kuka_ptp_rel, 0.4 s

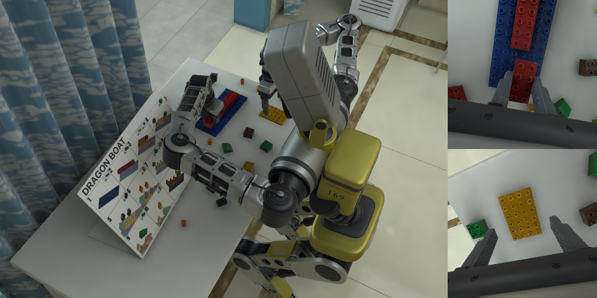R joints 102 79 -103 136 -83 91 -116, 275 -277 61, -12 1 -99, 12 99 -1, 85. L joints 95 1 -99 76 102 -69 158, 438 -118 53, -2 -25 -97, -100 10 0, 31. Torso joints 235. Base. Camera -128 811 1274, 30 -54 -79, -88 -48 0

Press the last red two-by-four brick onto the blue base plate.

R: PTP_REL {A1 -0.82, A2 0.97, A3 -0.69, A4 1.05, A5 -1.05, A6 -0.47, A7 -3.11}
L: PTP_REL {A1 -0.57, A2 -2.18, A3 -2.29, A4 -3.82, A5 1.03, A6 2.68, A7 1.39}
L: GRIP(20.5)
SET_torso({t1 -3.9})
